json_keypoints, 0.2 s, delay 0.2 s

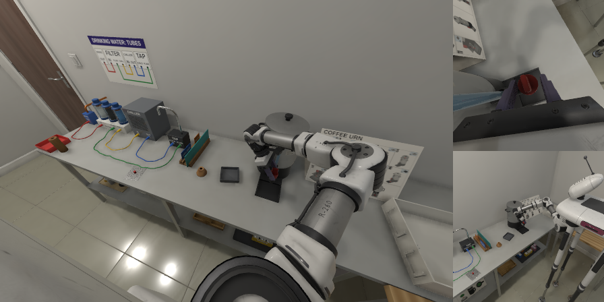R 748 -24 158, -10 -57 -82, -98 17 0, 47. Base. Camera 248 29 715, 69 26 -68, 35 -94 0
{"arm": {"points": [760.2, 44.4, 255.9, 780.8, -29.5, 157.7, 715.0, -17.8, 157.9]}, "base": [0.0, 0.0, 0.000]}

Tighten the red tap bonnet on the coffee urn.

{"arm": {"points": [721.7, 42.6, 257.1, 780.3, -8.5, 159.7, 718.3, -33.5, 158.5]}, "base": [0.1, 0.1, 0.000]}
